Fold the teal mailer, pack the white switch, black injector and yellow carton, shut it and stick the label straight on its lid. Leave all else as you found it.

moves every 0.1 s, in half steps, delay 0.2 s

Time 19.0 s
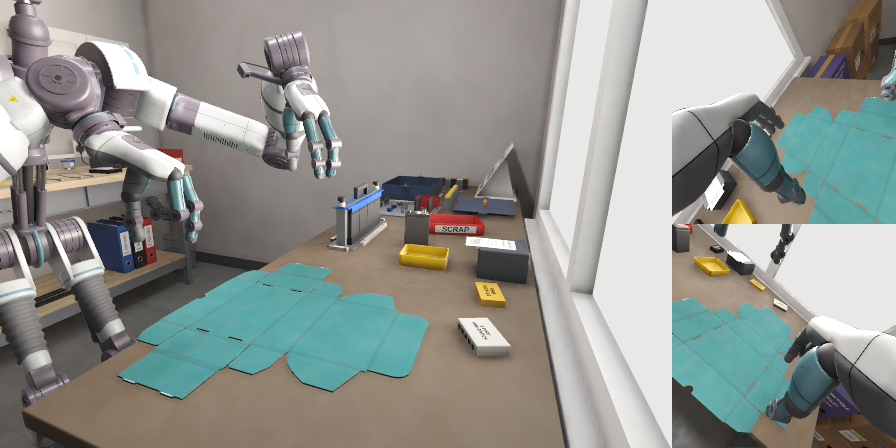C515 R429544403506600498598494481049t522508653i522600654m508554593e317535343 L487522440500600500449500586109t522506653i530377655m506376654e459519563

R499530549500508496500t500499500i500499500 L495578470500534500500
R498534546499508496500t500506500i501490499m500500498 L497576469500532500500
R498536546499510496500t499500500i500499500m500501500 L497576469498530501500
R497540544498510494500t500505500i499500500m500500501 L497578469498528501500
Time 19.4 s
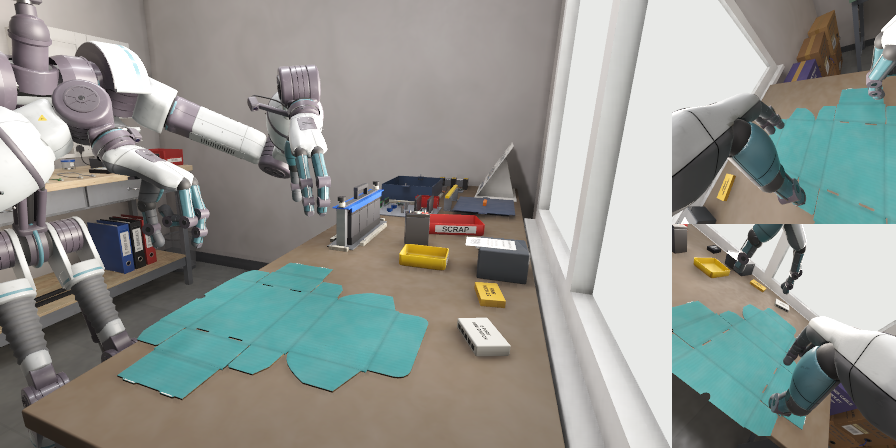C515 R429550414508600497597491476038t522516653i522595654m508554593e321542348 L486538434500600500471500596109t522507653i530377655m506377654e456526562

R498542539498510494500t500503500i500499500m500500501 L495578470500528500500
R498544535498510494500t501515498i502486498m500500497 L496576467500530500500
R499544530498510494500t500501500i500501500m501500500e503530525 L495576465500534500500
R499544526499510496500t500499500m500500501e499526520 L497574465500538500500
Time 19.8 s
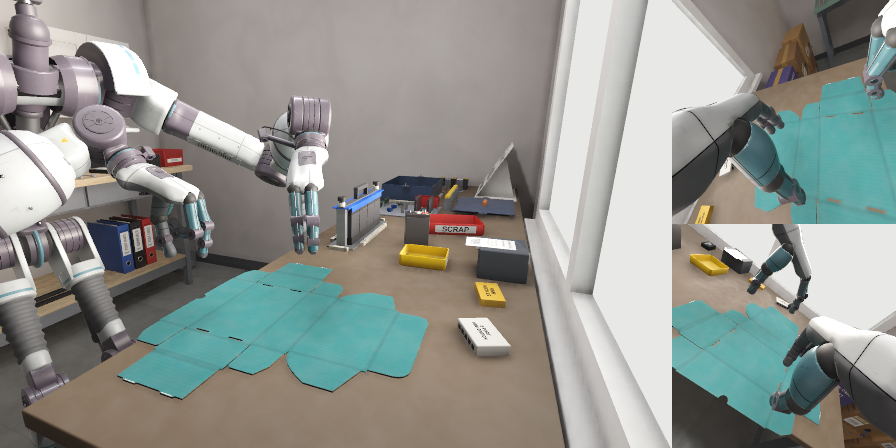C515 R429559423512599495594487468027t522524653i522588654m508554592e324551356 L485555427500600500494500600109t522507653i530377655m506377654e454534556

R500540522500508496500 L497566465500538500500
R499536520500506496500 L496558467500536500500
R498536518499506496500 L495554470500532500500
R498532518499506498500 L496546474500526500500
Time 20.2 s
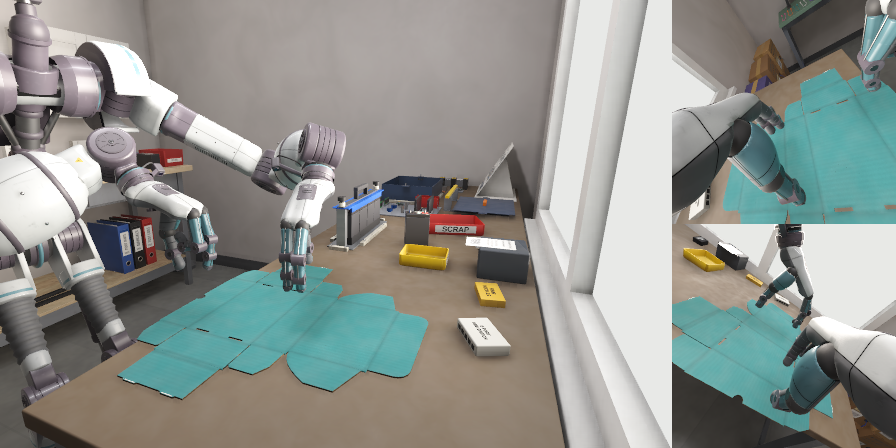C515 R429567428515599494591484463030t521523653i522593654m508554593e323556360 L484569420500600500521500598109t522507653i530377655m506377654e453539546

R499522513499504498500 L497528482
L500510494500504500500
hold
hold
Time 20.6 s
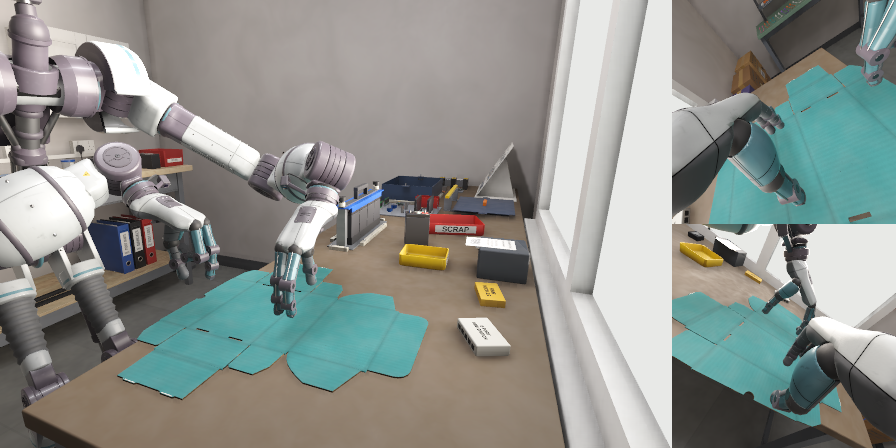C515 R429572430516598493590482460030t521523653i522593654m508554593e323560363 L484576416500600500532500595109t522507653i530377655m506377654e453540541

R490516502496500489500 L502530495
R479534501489500476500 L502558489
R471546502486500469500e428522495 L498572490
R473542502486500469500e430516496 L500552494
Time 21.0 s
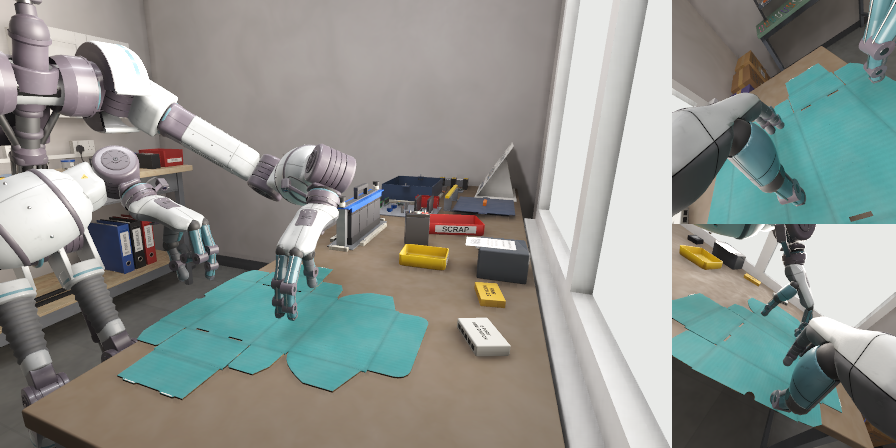C515 R428575430523597489588475461030t521523653i522593654m508554593e318562363 L484582415499600500532500595109t522507653i530377655m506377654e451543540

R482546503491500476500e441514501 L500532500
R493552503494498485500 Lm499498501
R511550494 Lm499497502
R524538489499500498500
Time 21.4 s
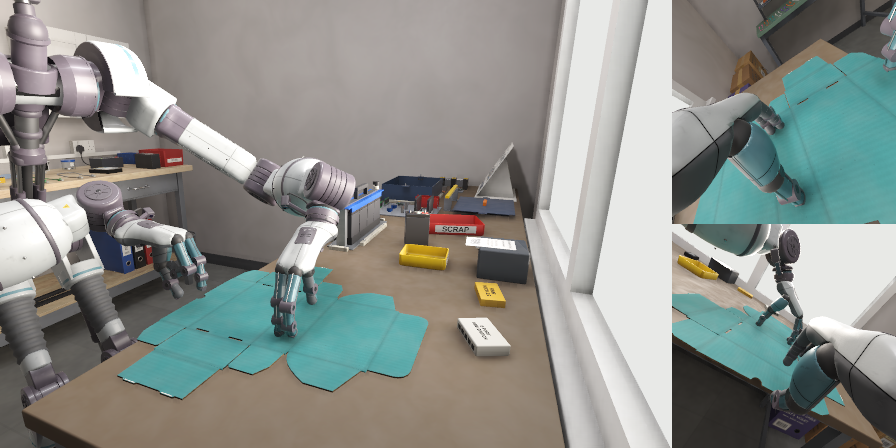C515 R424583431539590482583457464030t521523653i522593654m508554593e306565364 L484585414500600498532502595109t521507653i530377655m506379653e450544539

R527520488 L501528504
R524506489t500498500i500502500 Lm499496502
R522496490t500497500i500503500
R520490490e517492494 Lt500501500m499495502
